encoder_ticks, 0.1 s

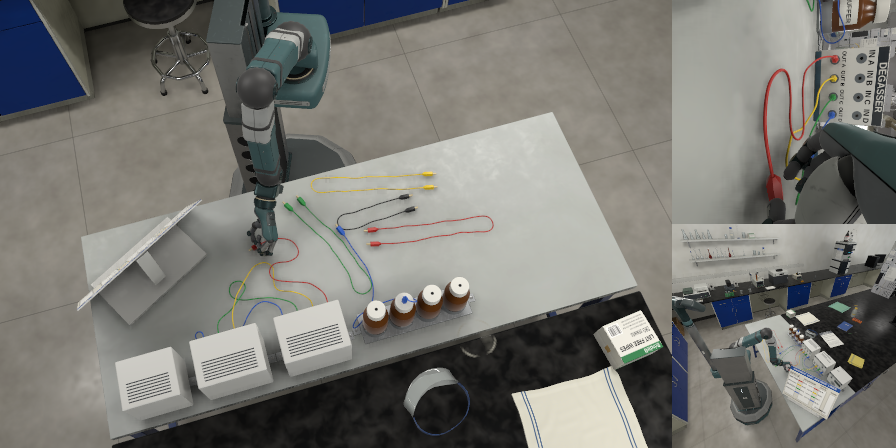R joints 97 52 127 -54 -58, -22 -502 11, -56 -40 -72, 58 -81 0, 13, tips 18 27 107, 17 67 107, 6 43 74. Torso joints 661. Base. Camera 350 -1264 1943, -6 41 -91, 100 9 -3
3151,2636,3493,1439,1387,13,18,27,107,17,67,107,6,43,74,661,0,0,2048

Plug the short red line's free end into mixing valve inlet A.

3151,2661,3481,1426,1387,13,18,27,107,17,67,107,6,43,74,661,0,0,2048
